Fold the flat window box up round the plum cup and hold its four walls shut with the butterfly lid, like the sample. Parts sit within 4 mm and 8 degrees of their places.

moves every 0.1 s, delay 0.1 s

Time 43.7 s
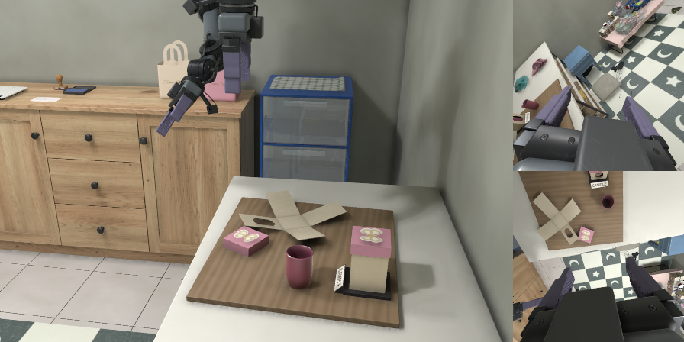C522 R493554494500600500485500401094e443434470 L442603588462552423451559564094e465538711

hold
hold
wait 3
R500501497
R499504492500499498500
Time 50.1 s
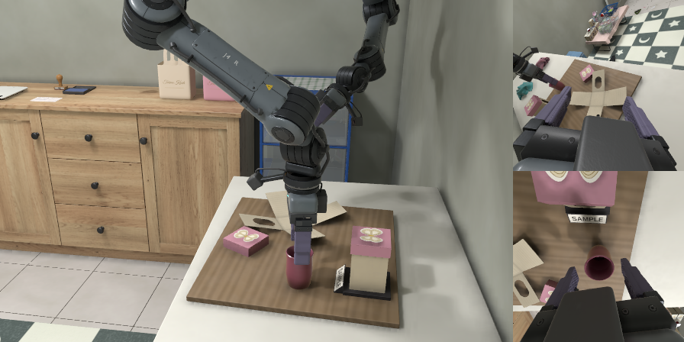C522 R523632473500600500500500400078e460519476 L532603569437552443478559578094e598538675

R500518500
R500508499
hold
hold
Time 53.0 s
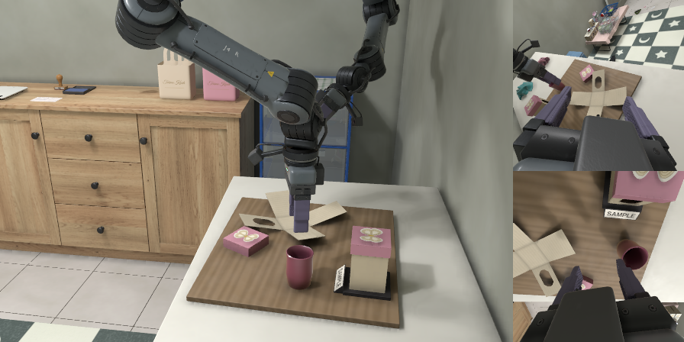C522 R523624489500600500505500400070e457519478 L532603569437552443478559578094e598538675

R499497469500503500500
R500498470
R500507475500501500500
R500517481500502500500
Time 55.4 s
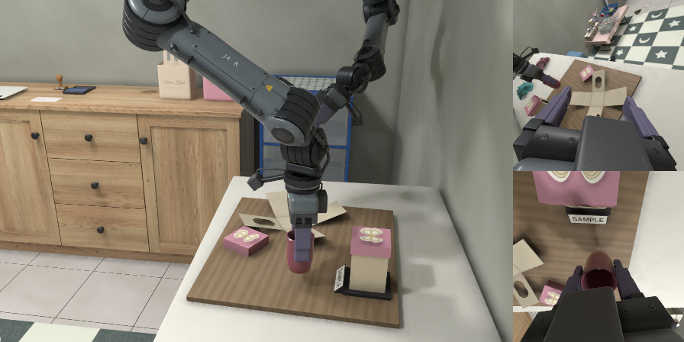C522 R523629474500600500501500400053e459519477 L532603569437552443478559578094e598538675

R500494543500496500500
R501500549501496500500
R501502550501496500500
R501501548500496500500
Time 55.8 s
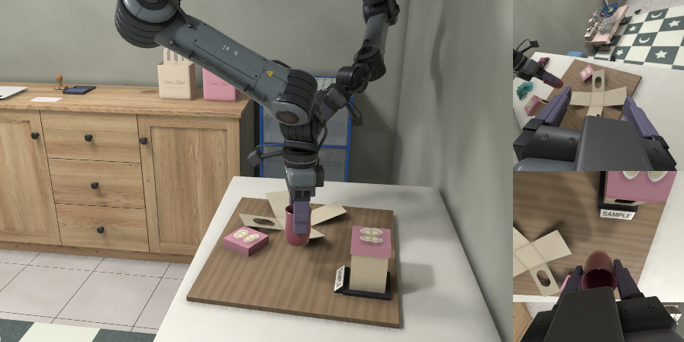C522 R523624491500600500506500400053e456519479 L532603569437552443478559578094e598538675

R501501548500496500500
R501501549500496500500
R501501549500496500500
R501501548500496500500
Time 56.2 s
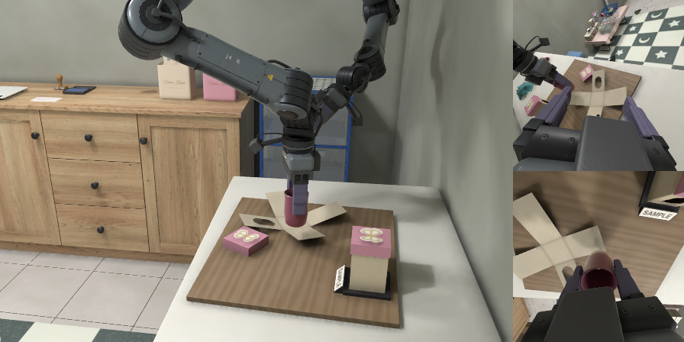C522 R524625515500600500513500401053e456528488 L532603569437552443478559578094e599538675

R501502547500496500500
R500505543500497500500
R500509535500498500500
R500513520
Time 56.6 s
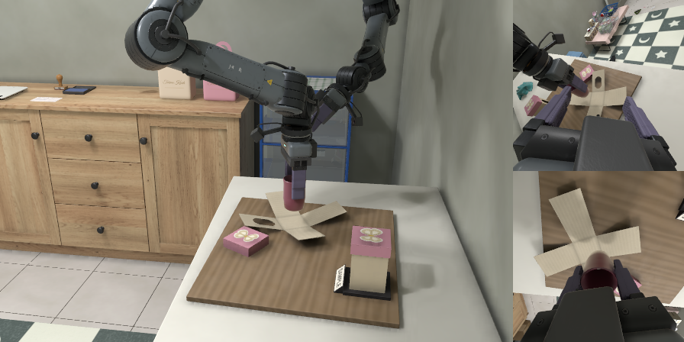C522 R524626533500600500518500402053e457533494 L532603569437552443478559578094e599538675

R501515506
R500510499
hold
hold
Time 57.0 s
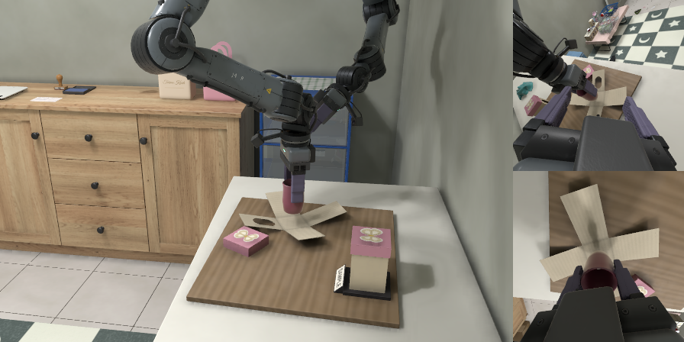C522 R524632538500600500519500402053e459535495 L532603569437552443478559578094e598538675

hold
R500511499
R500522499
R500519500
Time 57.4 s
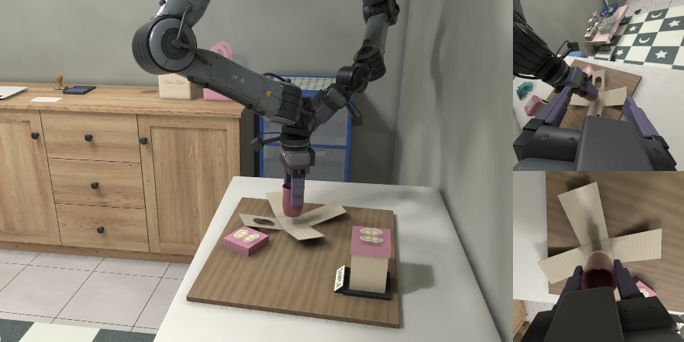C522 R524635538500600500518500402053e460536494 L532603569437552443478559578094e598538675

R500510500500500500514
R500504500
R500501500
hold
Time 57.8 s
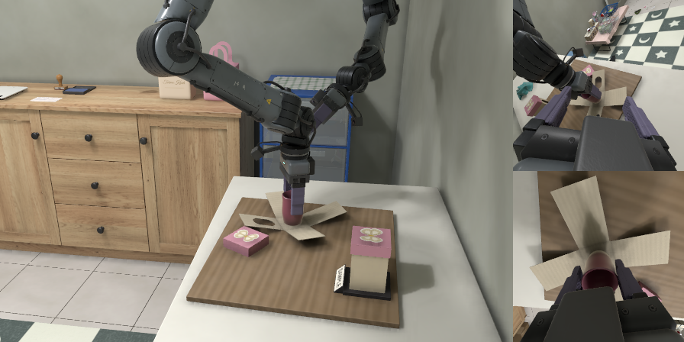C522 R524639538500600500519500402066e462537495 L532603569437552443478559578094e598538675

hold
hold
R500483500 L499504499500500500492
R500467499501500499500 L497508499
R501467491505501497500e487484488 L494511498
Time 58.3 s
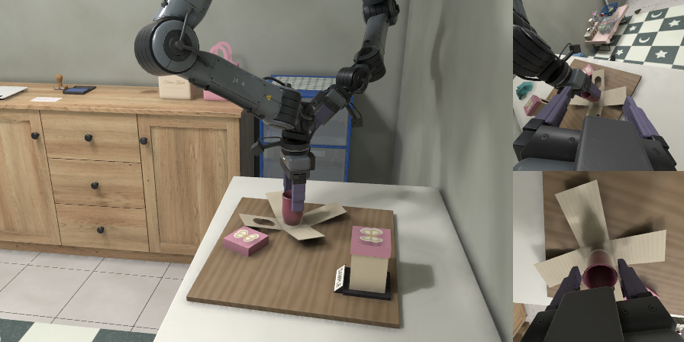C522 R524634538500600500519500402067e461536495 L531604569437552443478559578094e598538675

R503475483509502494460e487477479 L494514498
R504484476512502491460 L495515496
R504491475515502490460 L494515497
R506495474515503489500 L494515498
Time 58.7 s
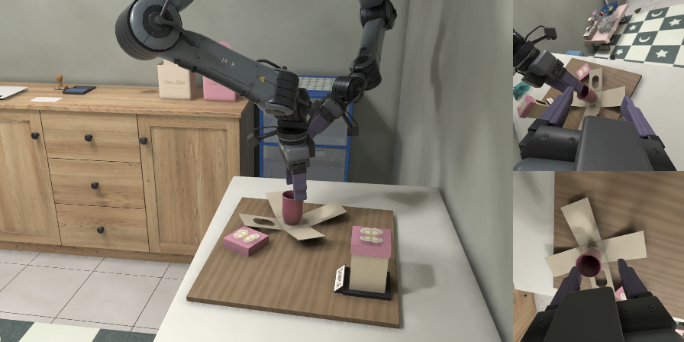C522 R525625530511598515517513402066e455526487 L529610568436552443478559578086e596541672

R506497473515503489460 L495515498
R506499473515503489460 L494515498
R506501473515503489469 L494515498
R506503474516502488500 L494514498
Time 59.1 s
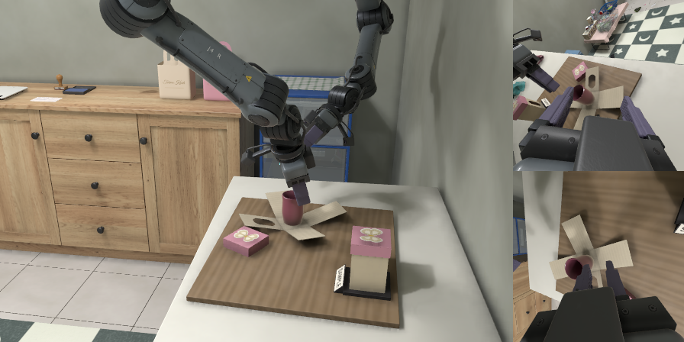C522 R528624517529588538516534407016e452514478 L526618567436552443478559578086e592544669

R505506473516502488500 L495515498
R506507473515503489500 L495515498
R506508474515503490500 L494515498
R504515478513503491500 L494515498
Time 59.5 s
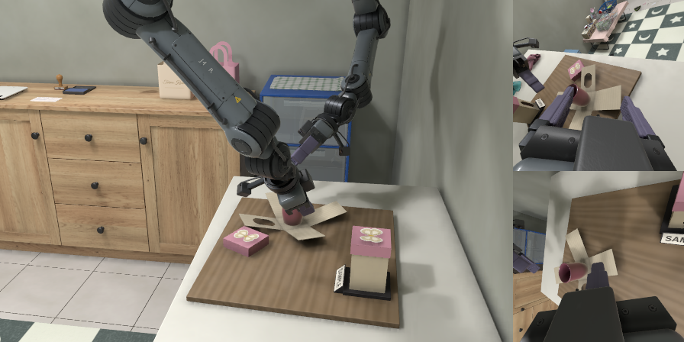C522 R530627505545571555520552417000e455517478 L523624566436552443478559578086e589547665

R503522484509502493500 L494514498
R502524493505501496500 L495512499
R501522498 L497509499
R500514500 L499505499
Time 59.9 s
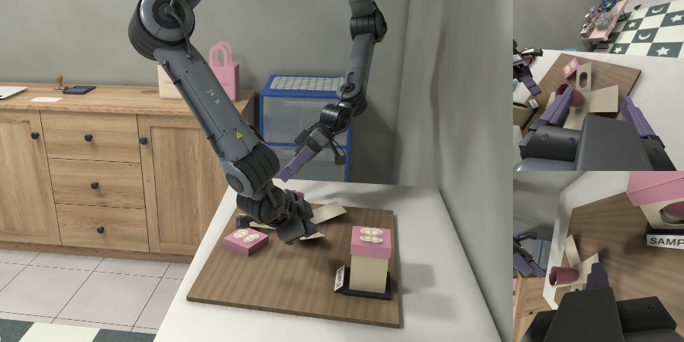C522 R531635500551562560522558421000e462525480 L521629565436552443478559578086e587548663

hold
hold
hold
R499512501 L500513499
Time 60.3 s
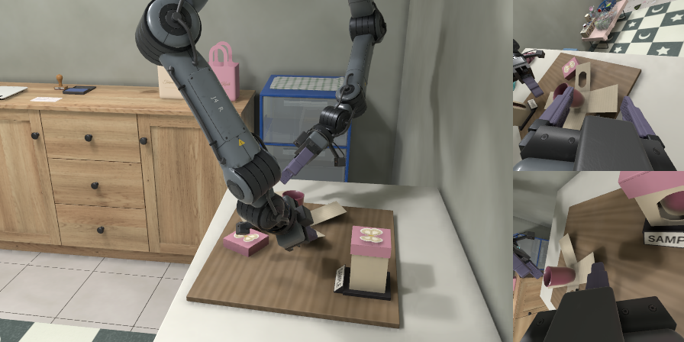C522 R531638500550562560522558421000e464527481 L521630565437552443478559578086e586549662

R498523501 L500524497
R498518504 L501519495
R498508506 L502509492
R497503508 L502503490
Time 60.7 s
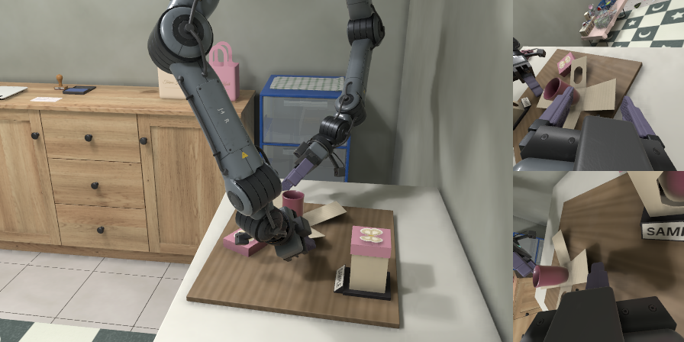C522 R530645502550562560522558421000e469532484 L521638563436552443478559578086e584551656

R497500509 L503499491
R498492508 L503491492
R498484508 L502485493
R497481509 L502481492497500499500
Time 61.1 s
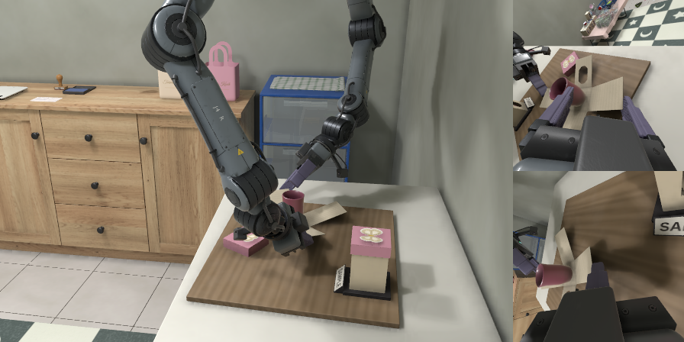C522 R529642505550563560522558421000e466531484 L522635560437552443478559578086e585551655

R496482511 L502480492493500498500
R496483513 L503482491491500498500
R497485514 L504484490491499499500
R496488514499499499500 L506488487496494504500
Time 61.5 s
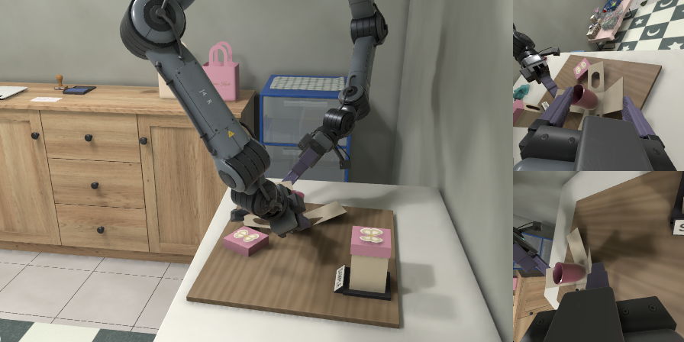C522 R528634511550563560522557421000e456524483 L524626555438547437480568570086e587549658

R497490514498497497500 L508494485502490508500
R496492515496495495500 L509498484505488510500
R497493515495494494500 L510500484507488510500
R495494516494492493500 L510503484509489509500
